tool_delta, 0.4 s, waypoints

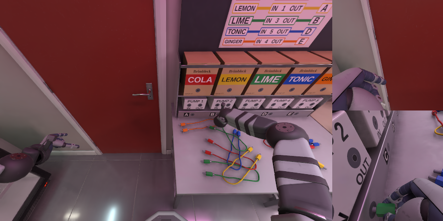R 356 602 553, -11 51 85, 91 40 -12, 0, tips 2 40 99, 13 60 105, 5 38 53, -9 36 47. L -407 454 276, 37 77 53, 82 1 -58, 61, tips 13 11 103, 13 -89 104, 5 -37 63, -9 -34 56. Base. Head 0 45. Camera 648, 0 71 71, 100 0 0

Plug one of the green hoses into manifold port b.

R509487511502501500500t516531476i512448464m500500501r500500500 L500498501500500500501t500500500i500500500m500500500r500500500 B500500500
